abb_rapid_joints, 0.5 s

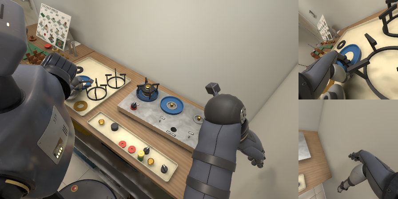R joints 85 18 -57 90 49 -103 55, 607 -59 432, 0 0 -100, 100 0 0, 96, tips 15 -12 123, 21 106 124, 4 106 125, -13 107 122, -28 104 102. L joints -41 -2 66 107 0 -52 53, -23 648 21, -4 18 -98, 20 -96 -18, 13, tips 15 -33 124, 24 -61 125, 6 -61 125, -10 -40 66, -22 -39 59. Torso joints 822. Base. Camera 323 -285 871, 10 70 -71, 99 -6 9
T_ROB_R: MoveAbsJ [85.1,18.5,-56.8,90.0,49.5,-103.4,54.7], vmax, fine, tool0;
T_ROB_R: g_MoveTo 96.0;
T_ROB_R: Set_thumb [15.0,-12.0,123.1];
T_ROB_R: Set_index [21.1,105.6,124.2];
T_ROB_R: Set_middle [4.0,106.3,125.3];
T_ROB_R: Set_ring [-12.5,106.7,121.6];
T_ROB_R: Set_little [-28.1,104.4,102.2];
T_ROB_L: MoveAbsJ [-41.5,-1.9,65.9,106.8,0.4,-52.4,53.0], vmax, fine, tool0;
T_ROB_L: g_MoveTo 12.7;
T_ROB_L: Set_thumb [14.9,-33.4,124.0];
T_ROB_L: Set_index [23.9,-60.8,125.2];
T_ROB_L: Set_middle [6.2,-61.4,125.1];
T_ROB_L: Set_ring [-9.6,-39.9,66.1];
T_ROB_L: Set_little [-21.5,-38.9,59.4];
Set_torso [822.5];
Set_base [0.0,0.0,0.0];

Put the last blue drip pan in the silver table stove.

T_ROB_R: MoveAbsJ [85.2,18.4,-56.8,90.0,49.5,-103.4,54.7], vmax, fine, tool0;
T_ROB_L: MoveAbsJ [-41.4,-1.9,65.9,106.6,0.2,-52.2,53.0], vmax, fine, tool0;
T_ROB_L: g_MoveTo 0.3;
T_ROB_L: Set_thumb [15.0,-39.9,124.0];
T_ROB_L: Set_index [24.1,-57.5,125.5];
T_ROB_L: Set_middle [6.2,-51.6,125.2];
T_ROB_L: Set_ring [-9.7,-39.9,65.6];
T_ROB_L: Set_little [-21.3,-38.9,59.5];
